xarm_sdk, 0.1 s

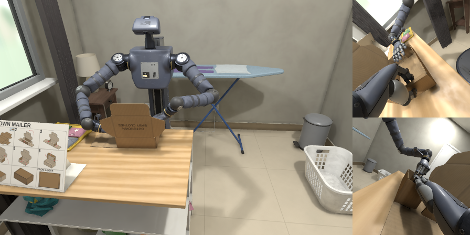R 497 -100 13, -14 54 -83, 1 84 54, 27, tips 47 106 74, 26 143 97, 4 153 102, -17 145 98, -40 122 85. L 497 115 63, 0 -8 -100, -5 100 -8, 14, tips 16 -33 122, 23 -62 124, 6 -62 122, -11 -45 57, -22 -41 51. Base. Camera 1597 386 745, -87 -13 -47, -12 99 -3
right.set_servo_cartesian([496.7, -100.0, 12.5, 146.9, -7.1, -176.4])
right.set_gripper_position(241)
right.move_thumb(47.4, 106.1, 73.9)
right.move_index(26.3, 143.2, 97.2)
right.move_middle(4.2, 153.5, 101.7)
right.move_ring(-17.5, 144.7, 97.7)
right.move_little(-39.9, 122.3, 85.2)
left.set_servo_cartesian([497.2, 114.5, 63.1, -175.2, 0.0, -177.1])
left.set_gripper_position(121)
left.move_thumb(15.9, -33.4, 122.0)
left.move_index(23.4, -61.9, 123.7)
left.move_middle(5.7, -62.1, 122.2)
left.move_ring(-11.1, -44.6, 57.1)
left.move_little(-22.0, -41.4, 50.8)
base.move(0.0, 0.0, 0.0)

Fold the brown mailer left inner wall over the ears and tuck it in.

right.set_servo_cartesian([494.5, -100.8, 1.8, 147.2, -7.0, -176.3])
right.set_gripper_position(266)
right.move_thumb(51.1, 103.5, 77.0)
right.move_index(26.3, 143.3, 97.1)
right.move_middle(4.2, 153.3, 102.0)
right.move_ring(-17.7, 144.6, 97.7)
right.move_little(-39.9, 121.6, 85.6)
left.set_servo_cartesian([498.5, 113.6, 95.4, -175.8, -0.1, -177.0])
left.set_gripper_position(171)
left.move_thumb(15.9, -28.9, 123.5)
left.move_index(23.5, -64.4, 124.7)
left.move_middle(5.7, -64.5, 123.7)
left.move_ring(-10.5, -43.1, 60.5)
left.move_little(-21.0, -38.9, 53.3)
base.move(0.1, 0.0, 0.0)
